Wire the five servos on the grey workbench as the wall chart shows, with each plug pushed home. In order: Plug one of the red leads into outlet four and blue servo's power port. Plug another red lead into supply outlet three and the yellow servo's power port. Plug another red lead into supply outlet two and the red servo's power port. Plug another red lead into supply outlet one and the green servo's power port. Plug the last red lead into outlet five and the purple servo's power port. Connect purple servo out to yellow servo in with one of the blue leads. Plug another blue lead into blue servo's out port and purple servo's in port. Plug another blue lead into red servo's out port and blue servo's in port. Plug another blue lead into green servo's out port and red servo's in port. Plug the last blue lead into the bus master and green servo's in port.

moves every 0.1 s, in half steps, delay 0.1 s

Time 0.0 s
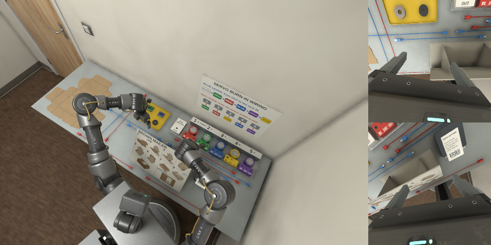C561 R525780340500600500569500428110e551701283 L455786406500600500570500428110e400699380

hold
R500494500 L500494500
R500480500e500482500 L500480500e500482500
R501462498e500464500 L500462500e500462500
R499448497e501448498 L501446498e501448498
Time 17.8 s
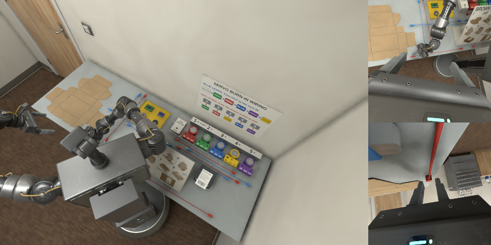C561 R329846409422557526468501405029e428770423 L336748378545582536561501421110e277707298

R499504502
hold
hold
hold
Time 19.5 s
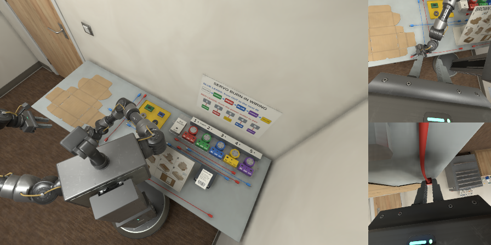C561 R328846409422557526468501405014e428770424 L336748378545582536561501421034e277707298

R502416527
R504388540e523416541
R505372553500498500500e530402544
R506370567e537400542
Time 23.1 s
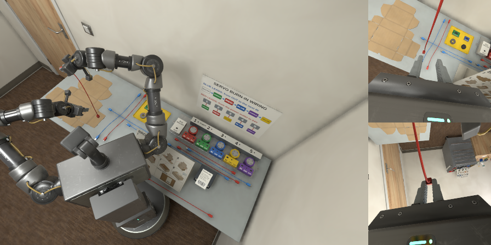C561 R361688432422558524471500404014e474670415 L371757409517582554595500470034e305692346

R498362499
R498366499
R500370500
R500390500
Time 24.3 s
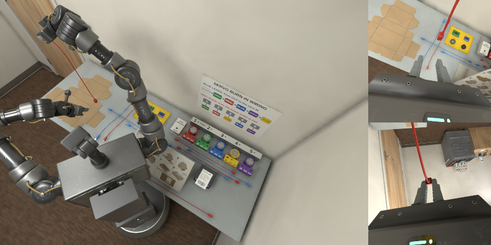C561 R361651432422557524470500404014e456656390 L371757409517582554595500470034e305692346

hold
R500500500
hold
hold
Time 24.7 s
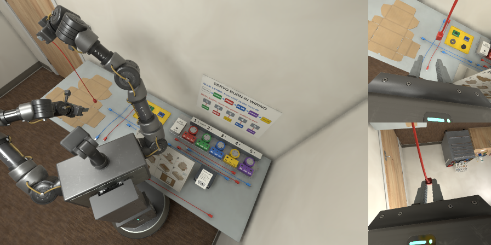C561 R361651432422557524470500404014e456656390 L371757409517582554595500470034e305692346

hold
hold
hold
hold
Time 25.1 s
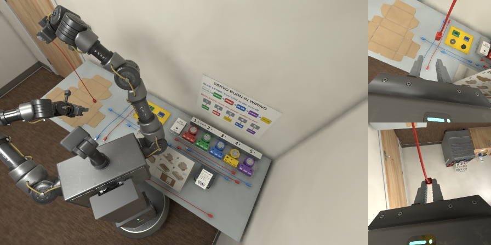C561 R361651432422557524470500404014e456656390 L371757409517582554595500470034e305692346

hold
hold
hold
hold
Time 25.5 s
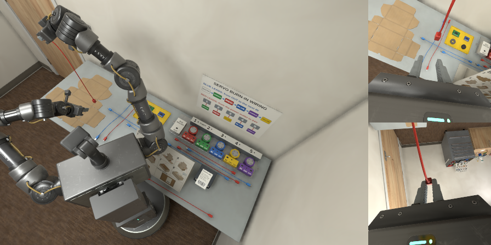C561 R361651432422557524470500404014e456656390 L371757409517582554595500470034e305692346

hold
hold
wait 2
L505502508
L512504520500498500500e518496515
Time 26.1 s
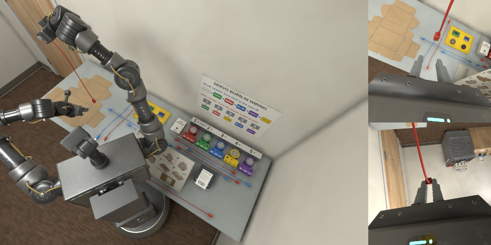C561 R361651432422557524470500404014e456656390 L371757409517582554595500470034e305692346

L523510541500496500500e531500531
L531514557502496501500e541506544
L537518570502496501500e545516554
L533518571e545516550
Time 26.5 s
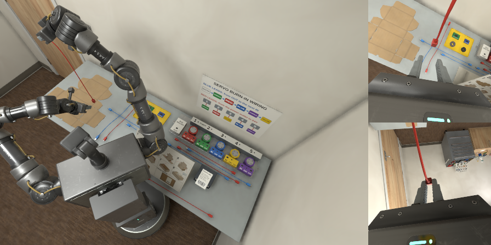C561 R361651431422557524470500404014e456656389 L376759418516582555596500472034e312693354

L524514554
L513508533
hold
hold
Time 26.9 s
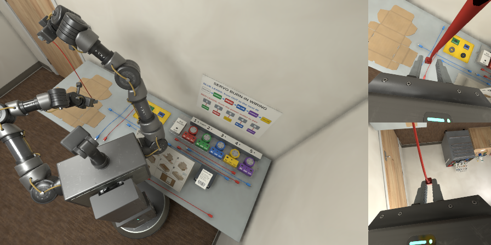C561 R361651432422557524470500404014e456656390 L380762427515582555596500473034e317695359

L500498500
hold
hold
hold
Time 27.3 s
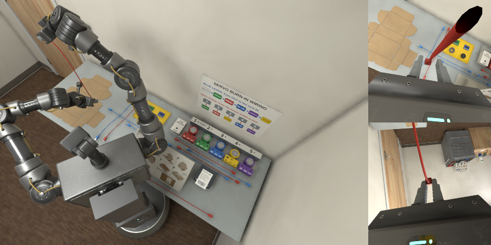C561 R361651432422557524470500404014e456656390 L380761428515582556596500473034e317695359

hold
L499500497500500500466
hold
hold
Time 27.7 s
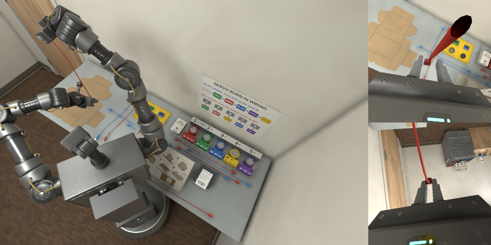C561 R361651432422557524470500404014e456656390 L380761427516582556596500473033e317695359

hold
hold
hold
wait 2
B496500500
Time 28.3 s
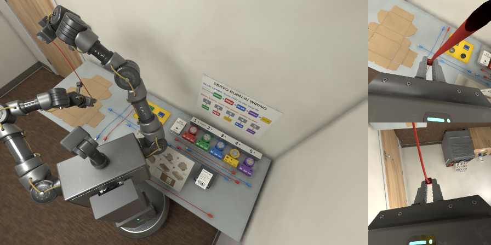C561 R361651432422557524470500404014e456656390 L380762427516582556596500473014e317695359

B483500500
B468500499
B460500498
B461500497
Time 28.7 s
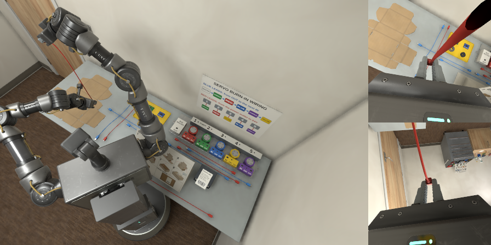C561 R364652423422558524471500404014e460656380 L384762419516582555596500473014e322695349

B473500498
B489500496
B499500489
B501500476
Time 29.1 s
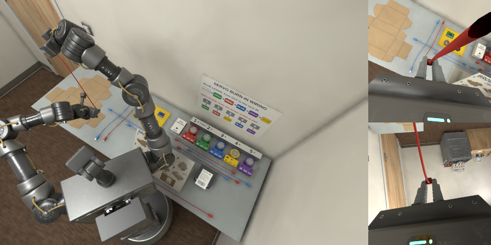C561 R371650414422557526469501405014e465656373 L390760410516581556596501472014e326695345

R498504510 L499504508 B500500461
B500500447
R520488482 L515490489 B500500437
B500500428
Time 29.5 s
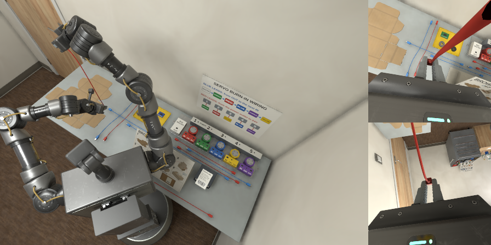C561 R386651424426557534458500409014e477656369 L404761418523582553592500460014e335695361

R501504509 B500500425
L497506507 B500500426
B500500430
B500500437
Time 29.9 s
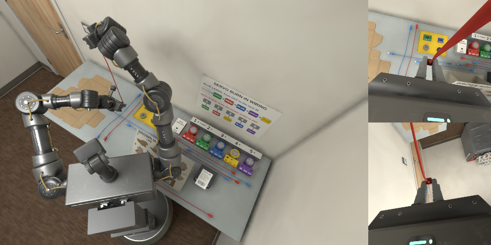C561 R416652434435557549440500420014e493656360 L433762423533582547581500442014e353695381

B500500447
B499500461
L495500502 B499500476
R490502505 L493500502 B500500490
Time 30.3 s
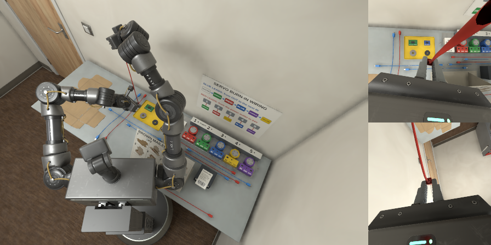C561 R438651434442557558429500429014e501656352 L452762422539582542572501431014e365695391

L491500501 B501500493
R492500499 B502500486
B502500476
R509498499 L507500498 B503500466
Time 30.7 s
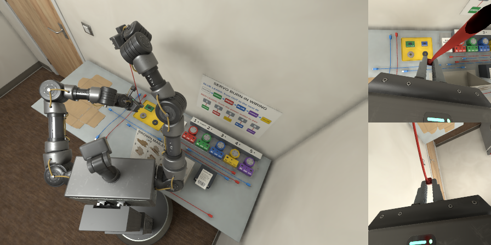C561 R440651435444557560427500432014e503656351 L455762422541582540570500428014e368695395

B504500457
B506500449
R502500501 L502498501 B507500441
B507500435
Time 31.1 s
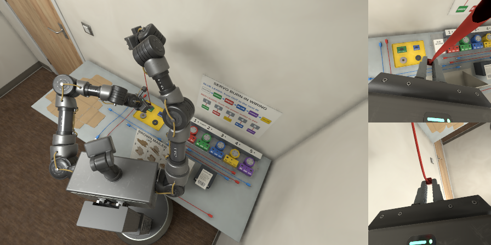C561 R461651435453557567418500442014e512656343 L473762421546582535560500420014e385695406

R503500499 L503500499 B507500429
B508500423
L503500497500500500500 B508499420
B509499416
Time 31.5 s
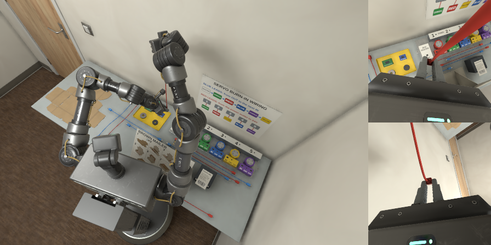C561 R491651431468557575408500460014e522656330 L500762414552582524542500409014e412695418

R501500498 B509499416
B509499416
B508499416
B508499418
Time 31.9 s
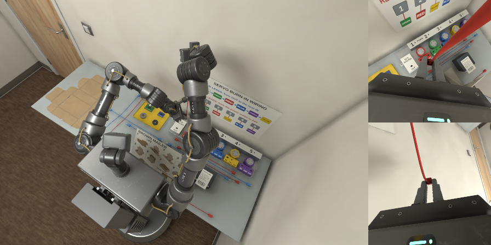C561 R529651416490557581401500487014e530656312 L533762397557582509515500401014e444695425

B508499421
B508499425
B508499429
B507499436
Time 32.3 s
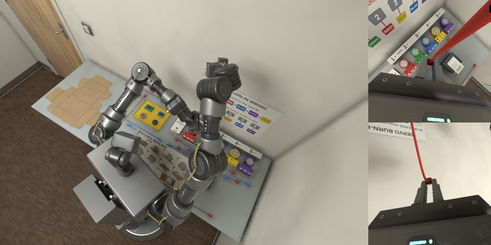C561 R555651396508557582400500509014e533656295 L555762377558582496493500400014e475695424

R497500501 B506500444
B505500451
L496498500 B504500458
B503500467
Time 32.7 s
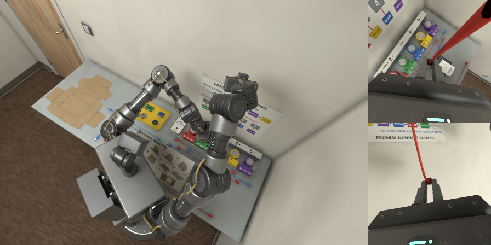C561 R568651382518557580403500522014e533656284 L565762363556582489480500402014e494695420

R497500503 B502500476
B501500486
R496500505 L499500504
hold
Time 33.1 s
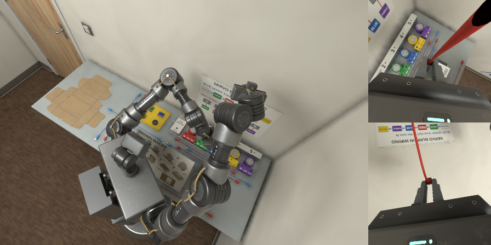C561 R573651375523557579404500528014e532656280 L569762356556582485474500403014e500695418

hold
R500498500
hold
hold
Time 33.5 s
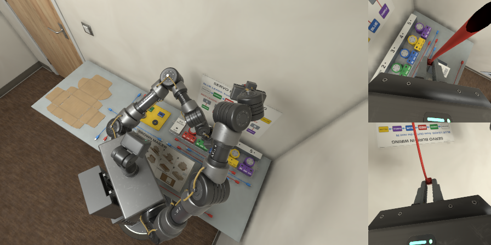C561 R573651376523557579404500528014e532656280 L569762357556582485474500403014e500695418

hold
hold
R506518502501508509500
R514542501503516520500 L500502500
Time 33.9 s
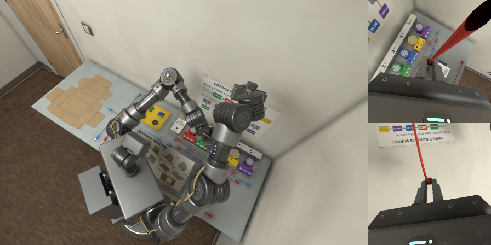C561 R573651376523557579404500529014e533656280 L569762356556582485474500403014e500695418

R530580501506530539500 L505514504
R544612498511544556500 L511534511
R554636499513554567500 L521564523500498500500
R556644500514558570500 L529592535500496500500
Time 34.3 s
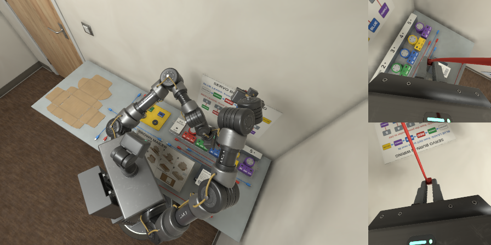C561 R579667376525560576417473548014e549665275 L570765358556582485474500403014e501699420

R554646504512560569500 L535612543500494500500e520578525
R550646504512562569500 L535622548500494500500e518586526
R548644504513564567500 L533624547e517594524
R549644500513566565500 L533626547500496500500e513598522
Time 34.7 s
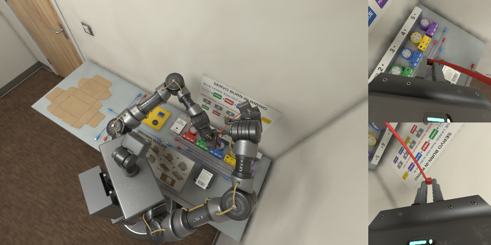C561 R589695377525566571463439570014e566680274 L577787366556582487477500403014e505716425

R551644501514566563500 L536626546500494500500e508596518
R554646499514568563500 L534626545e508596512
R553644501517568562500 L530624539499496497500e505594510
R553644501515570562500e531560503 L524620533499496497500e503588503
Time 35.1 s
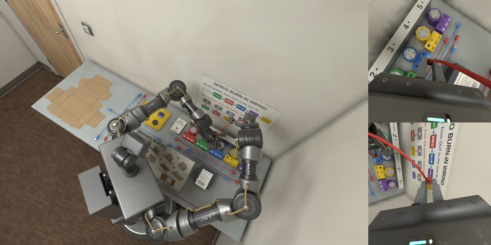C561 R599723377527571566523429567014e577698275 L583811375556582489480500402014e507734427

R551646501515572560500e535594509 L517602524
R549642500516572558500 L510578513
R549646502516574558500 L505550504
R548646508517574556500 L502532501
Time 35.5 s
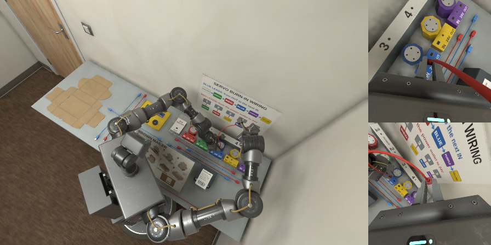C561 R609751377528575560574444536014e583716278 L586830379557582489482500402014e507746426

R542648512516576553500 L500512500
R538648517516576551500
R536650523516572547500 L498500499
R535652526515564540500
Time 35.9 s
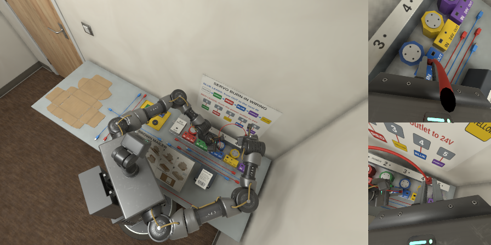C561 R618780380528579554596474487014e584736285 L586832379557582489482500402014e507747426

R532648534511554532500
R529648537510544525500
R522638537507530516500
R517626533505518508500
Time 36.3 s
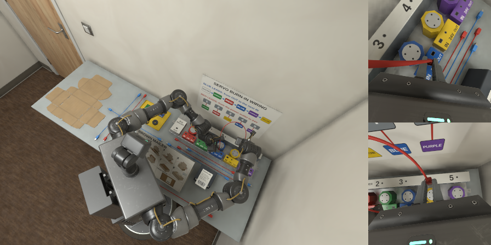C561 R624812387529582549588498452014e578752297 L586833379557582489482500402014e507747426

R511590521
R508554512
R505520504
hold
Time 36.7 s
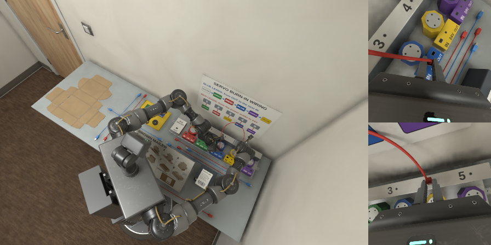C561 R626825390529582549586500449014e573758304 L586833379557582489482500402014e507747426

hold
hold
hold
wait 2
R499500502503500499500 L500504500501498503500
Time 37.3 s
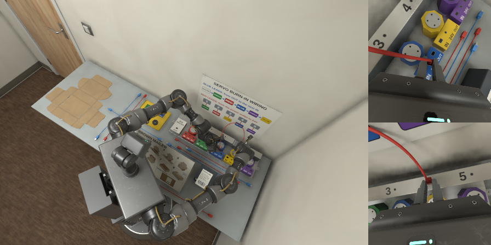C561 R626825390529582549586500450014e573759304 L586833379557582489482500402014e507747426

R501502503505502498500 L501508503
R502508501505502498500 L502510501
R500510500 L502512501
R497512501 L501512498
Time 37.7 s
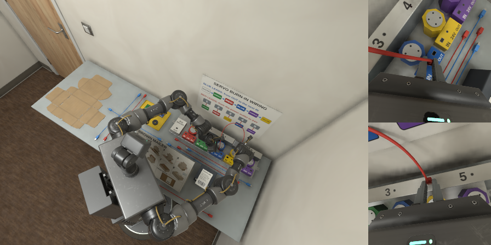C561 R626827390531580551586500449014e573761302 L586834379556582490482500402014e508749425

R497510501 L500512500
R500510500 L500510500
R502514501 L500514500499500502500
R502516501 L500516500
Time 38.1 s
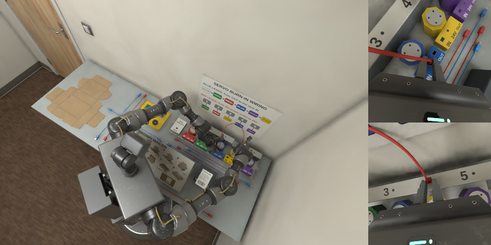C561 R626828390531580552586500449014e573762302 L586836379556582490483500402014e508750425

R501518503 L500520500
R501522503 L500522500
R501524503 L500524500
L500524500
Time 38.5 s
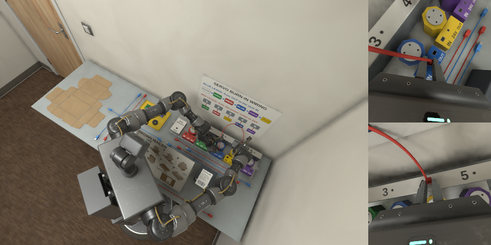C561 R626829390532579552586499449014e573762302 L586836379557582490483501401014e508751425

hold
R501514503 L500512500
R501506503 L500508500
R501502503e499492502 L500504500
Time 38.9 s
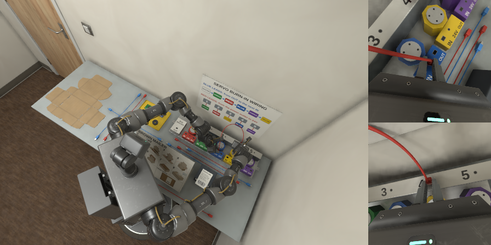C561 R626830390531580552586500449014e573763302 L586837379556582490483500402014e508751425

R501500503e500490500 L500502500
Re499492502 L500500500
hold
hold
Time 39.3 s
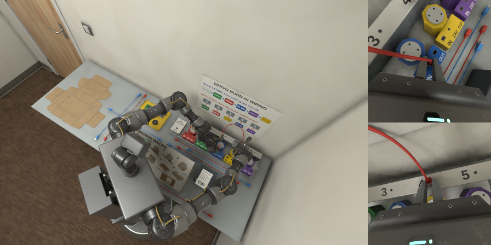C561 R626830390530580551586500449014e573762302 L586837379556582490482500402014e508751425

hold
hold
R499500502500500500510 L500500500500500500510
R499500502500500500507 L500500500500500500507
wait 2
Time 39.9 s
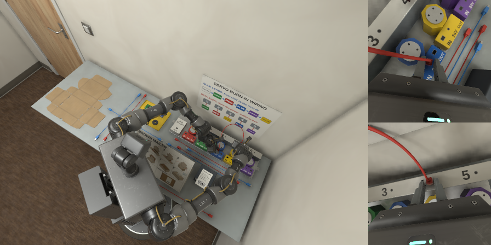C561 R626830390530580551586500449021e573761303 L586837379556583490482500402021e508751425

R501496498 L499496504
R498488495 L494488504
R492468486 L483468504e492472514
R486446475 L471444504e487454523
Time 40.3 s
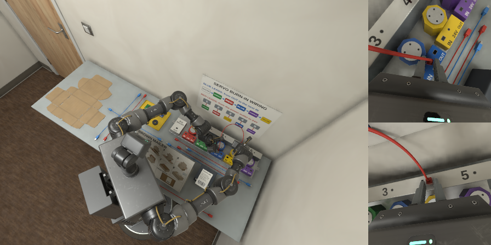C561 R625827389530580551586500449021e574761300 L585835379555583490482500402021e507749426

R480422462 L457418507e480432535
R472404451 L443400510
R464390443 L432386510502502501500
R460382437 L425382510502504501500e454408540
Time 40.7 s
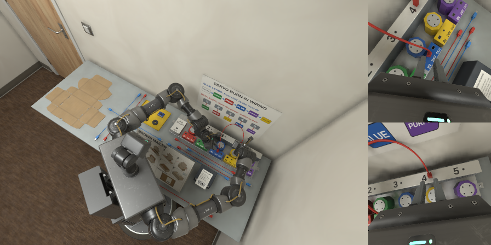C561 R619808379531580551586500449021e582755286 L573814381556582490482501402021e501735434

R455380433 L422386502510516497500e456406530
R451384432500502500500e523438436 L423398487518534492500e457410522
R446388430e518414436 L432420469530554488500e471428508
R438390427499504502500e513384434 L446450456541570484500
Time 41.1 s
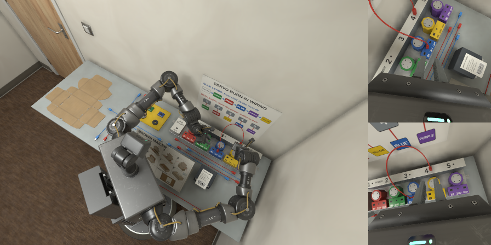C561 R610785366532579552585499448021e587743273 L560796378558580487459516410021e493719438

R433394425497506503500e503360432 L466484444548578482500
R429400423497508503500e489352440 L483514438549580478500
R426402424497508503500e474344439 L500534438550580476500
R423410423497510503500e459344439 L514544443551580475500
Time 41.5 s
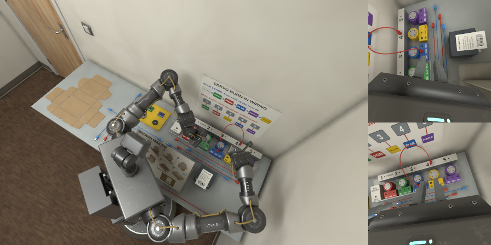C561 R598768354534580550583500444021e586716260 L557798368561577483428544446021e497719435

R418414423497510503500e448354446 L526542450554580472500
R412418423496512505500e440368449 L533542455557580470500
R413422425496512505500e433380451 L539542461557578469500
R417426427497512503500e429392451 L544540464556578466500
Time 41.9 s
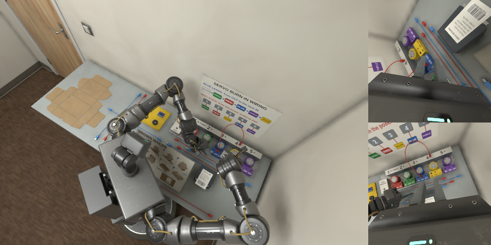C561 R580751337537581546578500437021e575690250 L564807358564573476429568515021e503728431

R431438439497510501500e444424461 L548536471554574465500
R451456460497506501500e483478483 L553532480552568466500
R472474478497504503500e528536511 L557530486551562468500
R491488490e536546518 L566532489552562466500
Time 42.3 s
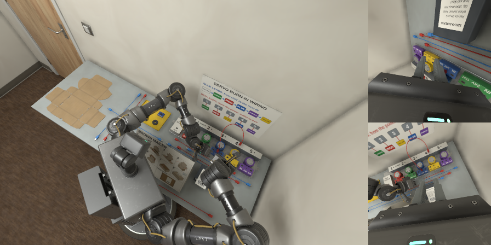C561 R572743330539581544575499434021e571684245 L573813354568568472457567560021e506736428

R501498496e521528512 L571534489554566465500
L573532490558566460500
L569532488559566459500
Re500500500 L571542489560564457500e523544462
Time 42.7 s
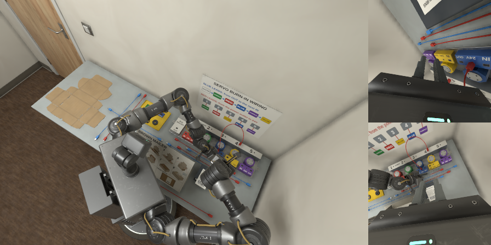C561 R572743329538582543575500434021e573688247 L586819352570563467505542590021e511739422

L571558489556560460500e517570466
L567578487548550465500e516588459
L556584489537538471500e510592459
L535568492522522481500e504574467
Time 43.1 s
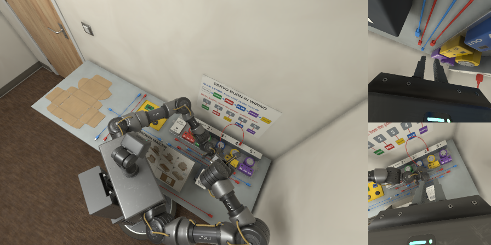C561 R572743329538582543575500434021e573687247 L599833350572559462543506590021e514754414

L517544496510510491500e498548482
L505520498503502497500
hold
hold
